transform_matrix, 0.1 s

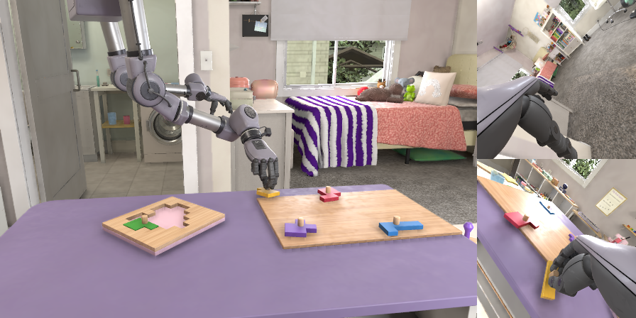R 368 -377 35, -2 -13 -99, 0 -99 13, 6, tips 15 36 124, 21 59 125, 5 56 124, -11 40 60, -27 37 55. L 549 341 126, 23 27 -94, -96 -12 -26, 96, tips 15 12 123, 26 -105 124, 5 -106 125, -16 -106 122, -40 -102 103. Base. Camera -200 -1284 413, 44 85 -27, 89 -46 -1
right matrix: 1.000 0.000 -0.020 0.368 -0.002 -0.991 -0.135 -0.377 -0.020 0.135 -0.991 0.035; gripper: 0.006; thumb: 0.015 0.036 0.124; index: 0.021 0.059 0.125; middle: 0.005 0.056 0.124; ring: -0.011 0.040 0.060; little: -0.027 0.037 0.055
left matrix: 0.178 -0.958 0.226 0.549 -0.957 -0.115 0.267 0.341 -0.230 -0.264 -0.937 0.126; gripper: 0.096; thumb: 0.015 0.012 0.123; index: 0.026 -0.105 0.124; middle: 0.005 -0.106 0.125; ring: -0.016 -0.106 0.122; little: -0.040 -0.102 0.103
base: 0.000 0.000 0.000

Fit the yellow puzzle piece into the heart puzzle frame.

right matrix: 0.999 0.035 -0.015 0.365 0.032 -0.990 -0.135 -0.377 -0.020 0.135 -0.991 0.050; gripper: 0.000; thumb: 0.016 0.044 0.121; index: 0.021 0.053 0.123; middle: 0.005 0.054 0.123; ring: -0.011 0.041 0.057; little: -0.027 0.038 0.053
